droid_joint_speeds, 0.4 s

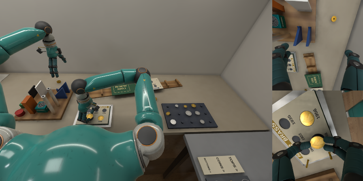R joints 123 33 -75 116 -84 88 132, 342 54 31, 0 0 -100, -92 38 1, 30, tips 0 -25 129, 12 22 131, -12 22 131. L joints 138 65 -93 68 -68 99 31, 608 261 189, 0 0 -100, 100 0 0, 126, tips 0 83 140, 12 -82 142, -12 -82 142. Torso joints 354. Base. Camera -91 -154 651, 72 -9 -68, -6 -100 6

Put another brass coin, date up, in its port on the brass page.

[-0.01, 0.01, 0.00, 0.00, -0.01, 0.00, -0.01, 0.88, 0.000, 0.000, 0.000, 0.000, 0.000, 0.000, 0.000, 0.000, 0.000, 0.00, 0.00, 0.00, 0.00, 0.00, 0.00, 0.00, 0.00, 0.000, 0.000, 0.000, 0.000, 0.000, 0.000, 0.000, 0.000, 0.000, 0.000, 0.000, 0.000, 0.000]
